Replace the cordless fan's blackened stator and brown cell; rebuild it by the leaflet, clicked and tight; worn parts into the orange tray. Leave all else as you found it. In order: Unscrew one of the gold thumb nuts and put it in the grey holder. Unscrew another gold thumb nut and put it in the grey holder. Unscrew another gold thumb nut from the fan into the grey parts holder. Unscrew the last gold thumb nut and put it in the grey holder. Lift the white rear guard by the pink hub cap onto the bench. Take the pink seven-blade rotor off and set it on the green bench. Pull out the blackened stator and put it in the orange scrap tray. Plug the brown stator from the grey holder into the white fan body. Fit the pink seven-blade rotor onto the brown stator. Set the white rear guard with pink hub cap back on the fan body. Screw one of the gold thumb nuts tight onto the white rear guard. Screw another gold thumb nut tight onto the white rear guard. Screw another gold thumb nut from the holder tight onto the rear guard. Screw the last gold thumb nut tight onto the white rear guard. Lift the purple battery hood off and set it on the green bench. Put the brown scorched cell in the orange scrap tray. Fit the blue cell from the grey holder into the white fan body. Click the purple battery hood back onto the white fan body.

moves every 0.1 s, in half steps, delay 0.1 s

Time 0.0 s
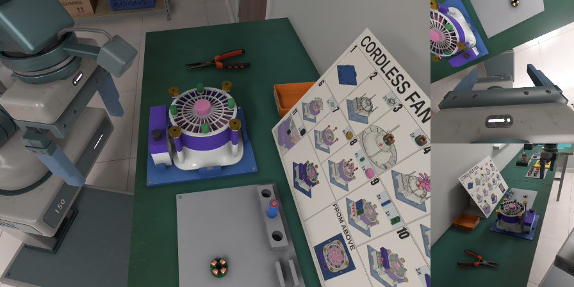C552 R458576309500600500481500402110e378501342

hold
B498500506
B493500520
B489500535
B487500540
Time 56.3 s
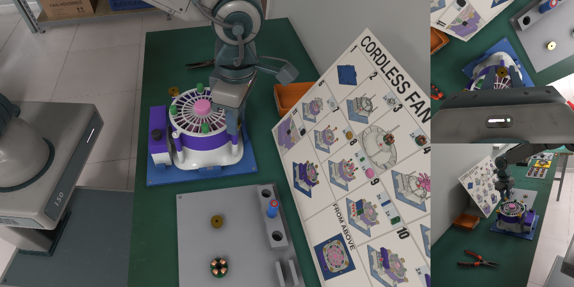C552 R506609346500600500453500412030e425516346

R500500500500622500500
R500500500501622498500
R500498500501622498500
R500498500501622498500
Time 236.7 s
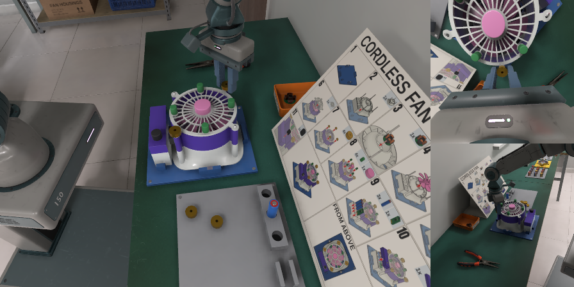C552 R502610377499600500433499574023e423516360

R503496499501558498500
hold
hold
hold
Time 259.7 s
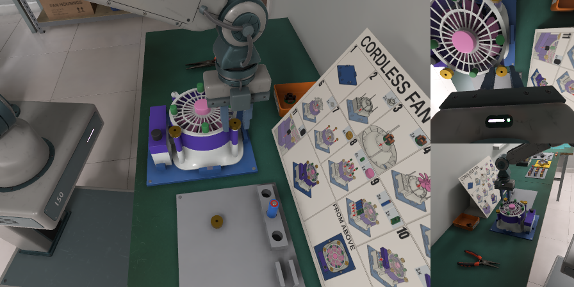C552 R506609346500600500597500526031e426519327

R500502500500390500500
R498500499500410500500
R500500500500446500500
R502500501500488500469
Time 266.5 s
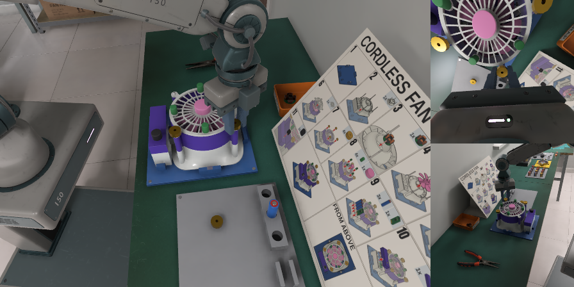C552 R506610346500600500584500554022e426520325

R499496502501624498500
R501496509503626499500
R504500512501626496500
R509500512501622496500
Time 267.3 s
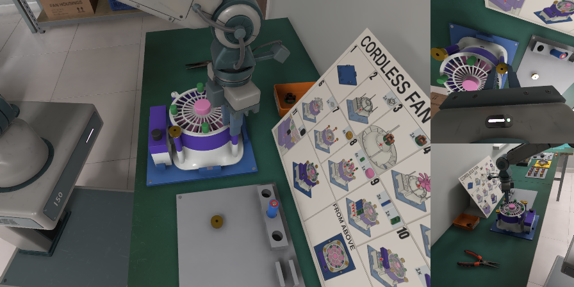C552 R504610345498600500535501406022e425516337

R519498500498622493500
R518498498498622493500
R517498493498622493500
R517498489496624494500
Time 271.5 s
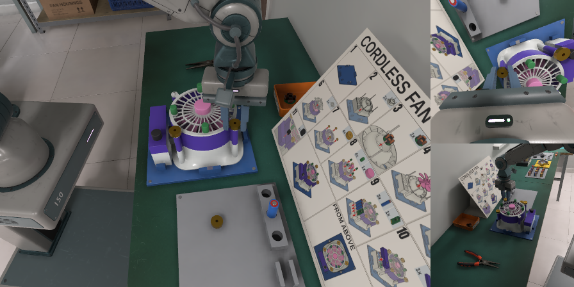C552 R506610345499600500402499520024e425516350

R506498500501620498500
R505498498501598498500
R503498497499570497500
R503498497499538497500
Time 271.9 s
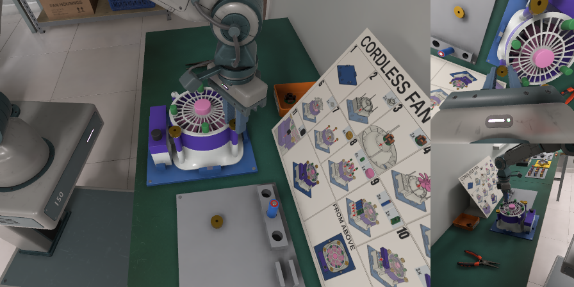C552 R506610346499600501445499583024e425517355

hold
hold
R503498497498502499510
hold
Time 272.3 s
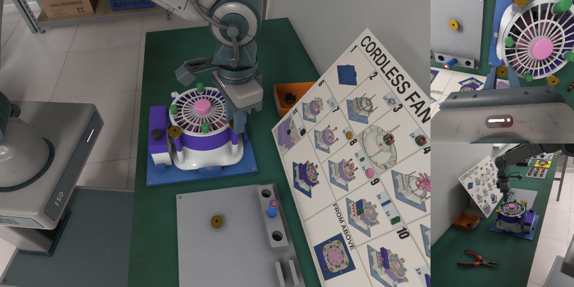C552 R506610346499600500458499591023e425517356

hold
hold
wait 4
R499500502
hold
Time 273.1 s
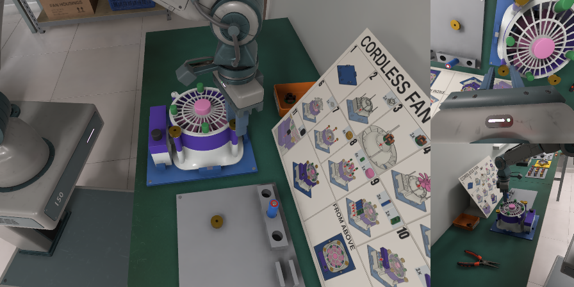C552 R506610345500600500459500591033e425517356

hold
hold
R496470488500480500500
R489446471500456500503
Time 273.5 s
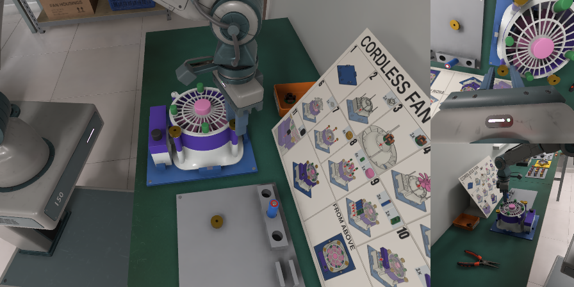C552 R506610346500600500459500591033e425517356

R480464436502436501500
R475506409502424501500
R474542398500420500500
R472562403500418500500
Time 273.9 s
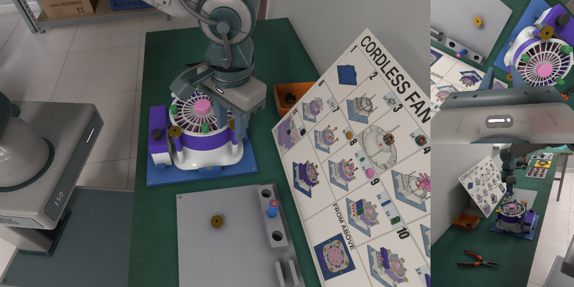C552 R503604334500600500425500566036e422514349

R476574411499418502500
R477576414499422502500
R478566424498432499500
R481554438498444499500
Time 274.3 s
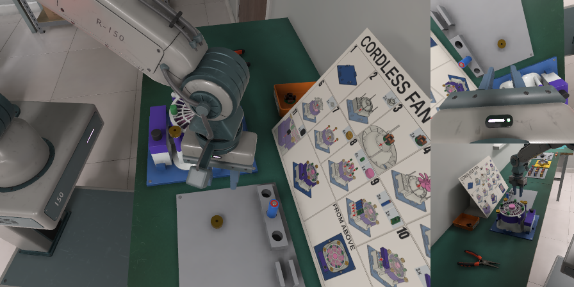C552 R498619314500600500401500514036e425516339

R488532466500466500500
hold
R500498500
hold
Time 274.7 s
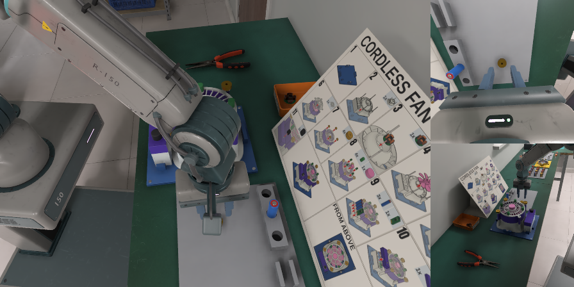C552 R495626306500600501401500487036e427518333

hold
R500500500
R500512500e505504493
R503534499e514512490
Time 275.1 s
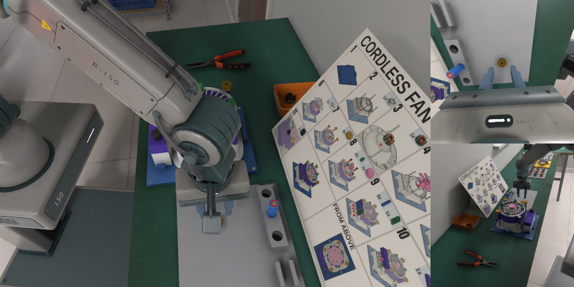C552 R496626306500600500401500487036e427518333

R503548499e522518491
R500550500e524518493
R500534500e517512495
R500516500e508506496
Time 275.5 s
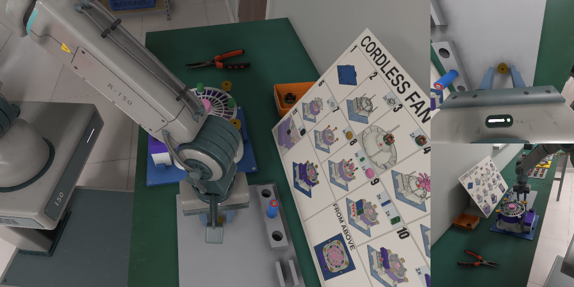C552 R496635306500600501401500487036e431521331

R500502500498500499500e501500498
hold
R500500500
hold
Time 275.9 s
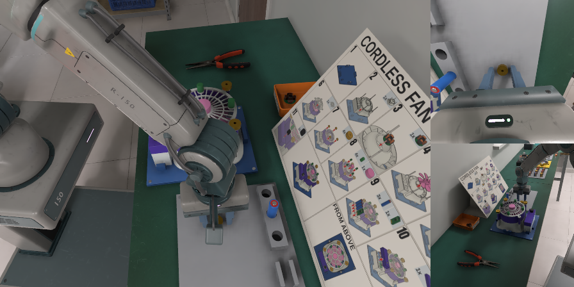C552 R496636306500600500401500487036e432522331

R500500500500500500464
hold
hold
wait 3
R499474504500476500500
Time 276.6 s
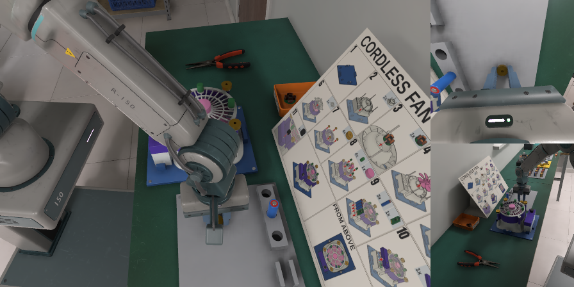C552 R496636306500600500401500487023e432522331

R497448509501448503500
R492434523501424503500
R487438536500408500500
R483440547500400500500
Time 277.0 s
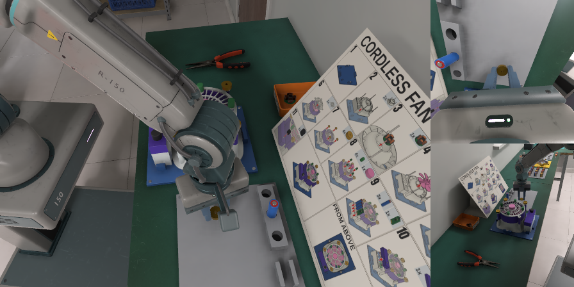C552 R495628308500600500410500455023e426518331

R480442550499400502500
R482444551501400503500
R482442551501398503500
R481444553501398503500
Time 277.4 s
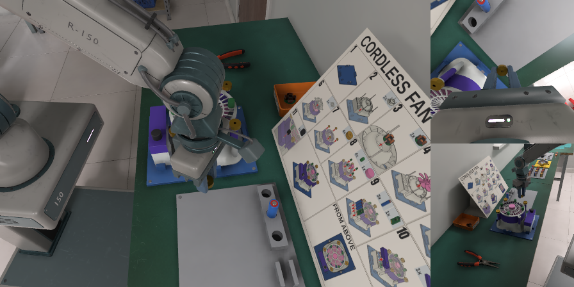C552 R491615319500600500464500407023e416512332

R481446555499400502500
R479454559500400500500
R478466562502398501500
R477480566501398503500
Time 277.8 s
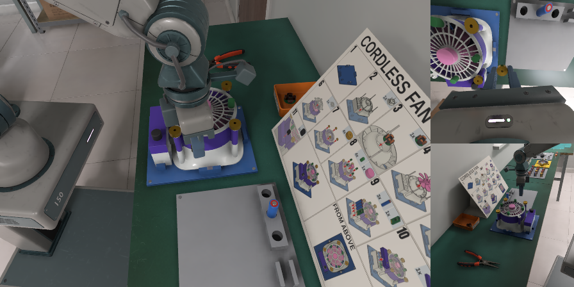C552 R487604330500600500537500407023e407508335

R475492572499398502500
R475498576500398500500
R475498576502400501500
R475498576502400501500
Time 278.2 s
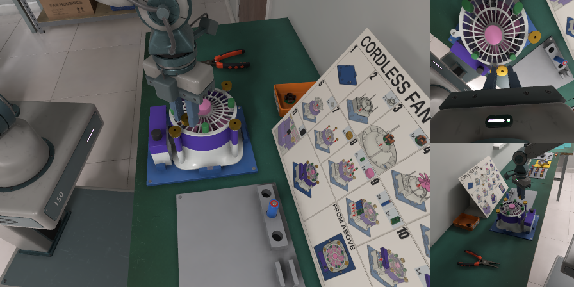C552 R482601345500600500590500457023e402506338

R474498575500398500500
R474498575500398500500
R474500574499400502500
R477506566499400502500
